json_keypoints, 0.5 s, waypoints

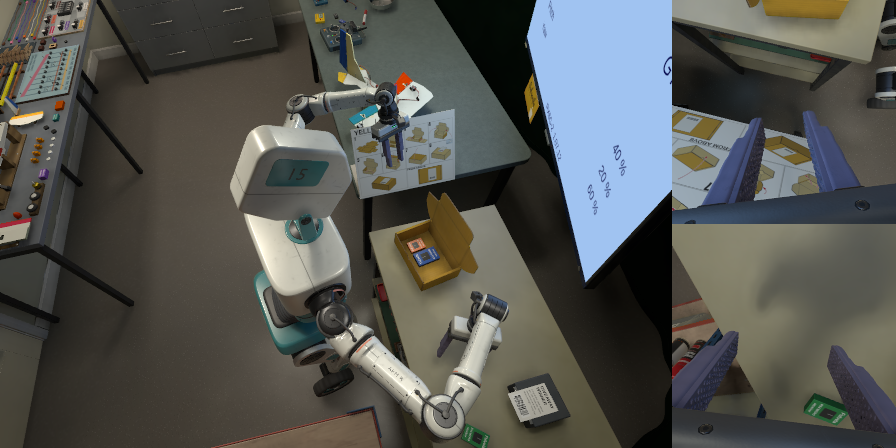R 347 -415 104, -28 -16 -95, 77 -63 -12, 92. L 499 256 219, 4 -29 -96, -99 -16 1, 40. Base. Camera -8 -513 1303, 16 49 -86, 91 -41 -7
{"right": {"points": [380.0, -395.7, 218.3, 303.6, -379.3, 111.3, 389.9, -449.8, 97.7]}, "left": {"points": [494.3, 290.9, 334.0, 469.0, 251.0, 219.7, 528.2, 260.3, 219.0]}, "base": [0.0, 0.0, 0.000]}

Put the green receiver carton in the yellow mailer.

{"right": {"points": [361.0, -566.2, 161.2, 268.6, -568.4, 66.3, 338.4, -656.3, 66.7]}, "left": {"points": [494.2, 291.0, 333.8, 468.9, 251.1, 219.5, 528.2, 260.4, 218.8]}, "base": [0.0, -0.1, 0.000]}
